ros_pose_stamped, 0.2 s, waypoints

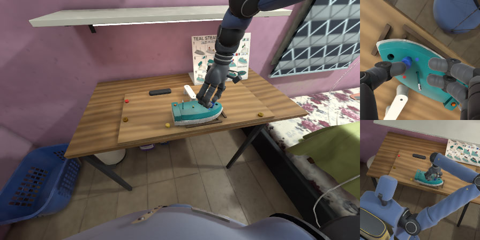R 563 -116 123, -6 7 -100, -71 69 9, 36, tips 0 -36 168, 15 22 160, -15 23 160. Base. Head 3 48. Camera 133 -1 479, 67 3 -74, 5 -100 0
pose: {position: {x: 0.5634, y: -0.1161, z: 0.1230}, orientation: {x: 0.389, y: -0.920, z: -0.043, w: 0.017}}
gripper: {position: 0.0355}
thumb: {thumb_x: 0.0000, thumb_y: -0.0355, thumb_z: 0.1678}
index: {index_x: 0.0152, index_y: 0.0223, index_z: 0.1600}
middle: {middle_x: -0.0152, middle_y: 0.0227, middle_z: 0.1605}
base: {forward: 0.0000, left: 0.0000, turn_left: 0.000}
head: {pan: 0.045, tilt: 0.837}

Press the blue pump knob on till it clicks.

pose: {position: {x: 0.5636, y: -0.1168, z: 0.1241}, orientation: {x: 0.388, y: -0.920, z: -0.046, w: 0.018}}
gripper: {position: 0.0363}
thumb: {thumb_x: 0.0000, thumb_y: -0.0355, thumb_z: 0.1668}
index: {index_x: 0.0152, index_y: 0.0224, index_z: 0.1599}
middle: {middle_x: -0.0152, middle_y: 0.0231, middle_z: 0.1604}
